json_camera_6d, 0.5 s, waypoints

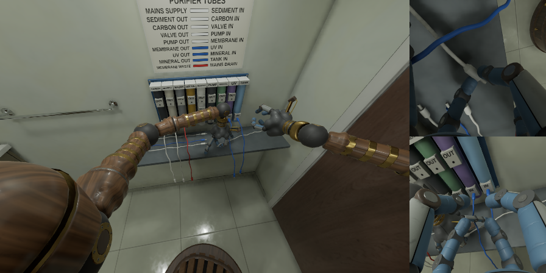R 290 -104 719, -28 -36 89, 45 77 45, 40, tips 0 -30 179, 30 0 179, 0 30 179, -30 0 179. L 101 56 951, 0 72 69, 61 55 -57, 7, tips 0 12 179, 128 1 172, 0 -14 179, -117 0 177. Base. Head 15 44. Camera 1587, 0 -72 -70
{"right": {"position": [0.290, -0.104, 0.719], "rotation": [0.846, -0.531, 0.053, 0.454, 0.767, 0.453], "gripper": 0.040, "thumb": [0.000, -0.030, 0.179], "index": [0.030, 0.000, 0.179], "middle": [0.000, 0.030, 0.179], "ring": [-0.030, 0.000, 0.179]}, "left": {"position": [0.101, 0.056, 0.951], "rotation": [0.792, -0.422, 0.441, 0.611, 0.552, -0.568], "gripper": 0.007, "thumb": [0.000, 0.012, 0.179], "index": [0.128, 0.001, 0.172], "middle": [0.000, -0.014, 0.179], "ring": [-0.117, 0.000, 0.177]}, "base": [0.000, 0.000, 0.000], "head": [0.263, 0.766]}

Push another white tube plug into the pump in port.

{"right": {"position": [0.290, -0.104, 0.719], "rotation": [0.846, -0.531, 0.053, 0.454, 0.767, 0.453], "gripper": 0.040, "thumb": [0.000, -0.030, 0.179], "index": [0.030, 0.000, 0.179], "middle": [0.000, 0.030, 0.179], "ring": [-0.030, 0.000, 0.179]}, "left": {"position": [0.101, 0.055, 0.951], "rotation": [0.790, -0.425, 0.442, 0.613, 0.549, -0.568], "gripper": 0.000, "thumb": [0.000, -0.008, 0.166], "index": [0.130, 0.000, 0.170], "middle": [0.000, 0.015, 0.159], "ring": [-0.116, 0.000, 0.177]}, "base": [0.000, 0.000, 0.000], "head": [0.261, 0.767]}
